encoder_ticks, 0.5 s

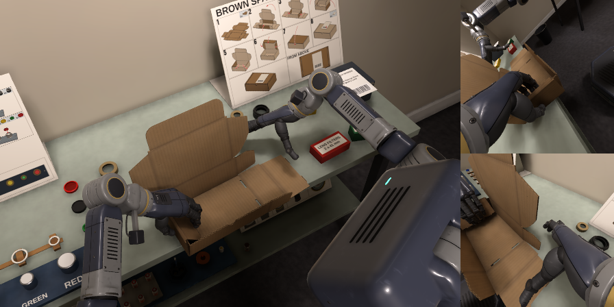R joints 39 70 -61 53 96 -81 -10, 590 -188 856, -39 44 -81, 85 50 -14, 96, tips 16 -36 106, 21 130 107, 4 130 108, -12 130 105, -31 125 84. L joints 32 61 -59 71 90 -90 -66, 512 99 830, -1 -7 -100, 12 99 -7, 42, tips 15 -28 123, 21 -86 125, 4 -84 125, -13 -79 122, -27 -80 109. Torso joints 467. Base. Camera -47 258 1758, 57 -31 -76, -50 -87 -2
2488,2844,1349,2651,3141,1129,1937,96,16,-36,106,21,130,107,4,130,108,-12,130,105,-31,125,84,2414,2745,1379,2860,3072,1019,1297,42,15,-28,123,21,-86,125,4,-84,125,-13,-79,122,-27,-80,109,467,0,0,2048

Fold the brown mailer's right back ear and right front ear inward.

2602,2781,1292,2880,3075,1179,2133,96,16,-36,106,21,130,107,4,131,108,-12,131,104,-30,124,84,2413,2743,1375,2856,3067,1020,1293,26,15,-32,122,21,-81,125,4,-82,125,-13,-78,122,-27,-80,109,467,0,0,2048
